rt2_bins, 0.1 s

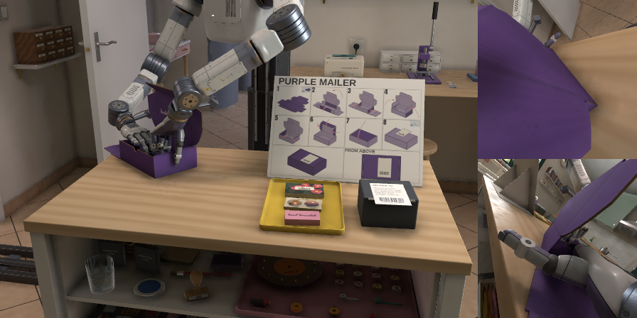R 504 33 -12, 7 51 -86, 15 84 51, 92, tips 121 20 48, 23 124 114, 4 129 119, -16 120 114, -39 126 81. L 539 204 37, 18 13 -98, 8 99 14, 36, tips 15 -21 124, 24 -72 125, 6 -72 125, -10 -41 64, -21 -40 58. Base. Camera 1351 1331 541, -65 -68 -34, -72 70 -1

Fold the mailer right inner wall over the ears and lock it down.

0 129 126 136 129 129 128 0 128 128 128 128 129 127 128 130 127 128 129 128 128 128 128 128 130 126 131 123 127 255 129 121 125 128 132 127 128 132 127 128 128 127 128 128 127 128 128 128
